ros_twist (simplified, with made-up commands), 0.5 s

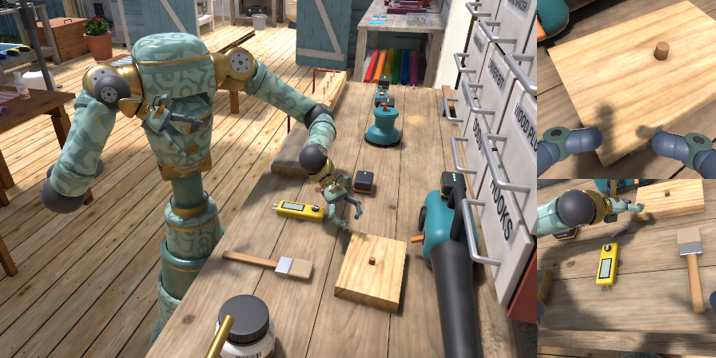R 307 -46 261, 37 73 -58, 76 -59 -27, 83, tips 0 -50 96, 0 49 97. L 496 240 66, 79 13 -59, 14 -99 -2, 22, tips 0 17 84, 0 -16 85. Camera 1027 -237 607, -76 38 -52, 46 89 -2

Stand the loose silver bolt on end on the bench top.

right_twist: {linear: {x: 0.000, y: 0.001, z: 0.000}, angular: {x: 0.00, y: 0.00, z: 0.00}}
right_gripper: {position: 0.083}
right_thumb: {thumb_x: 0.000, thumb_y: 0.000, thumb_z: 0.000}
right_index: {index_x: 0.000, index_y: 0.000, index_z: 0.000}
left_twist: {linear: {x: -0.141, y: 0.049, z: -0.053}, angular: {x: -0.01, y: 0.21, z: -0.60}}
left_gripper: {position: 0.022}
left_thumb: {thumb_x: 0.000, thumb_y: 0.000, thumb_z: 0.000}
left_index: {index_x: 0.000, index_y: 0.000, index_z: 0.000}
